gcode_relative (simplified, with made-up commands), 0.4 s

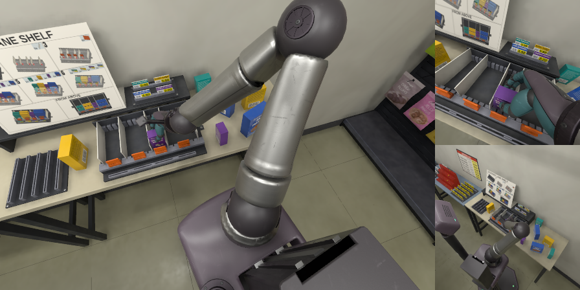R 474 124 76, 7 42 -90, 99 -15 1, 27, tips 15 25 124, 24 67 125, 6 66 125, -10 43 56, -22 42 51. Base. Camera 2 121 693, 45 -24 -86, -47 -88 0

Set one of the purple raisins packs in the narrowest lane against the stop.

G91 G1 X0.0 Y-0.1 Z1.1 A0.0 B0.0 C0.0 S43.8
M100 (thumb) 0.0 -17.3 1.2
M100 (index) 0.2 14.9 1.1
M100 (middle) 0.0 16.9 1.3
M100 (ring) 0.1 -2.3 4.1
M100 (little) -0.4 -2.0 3.1
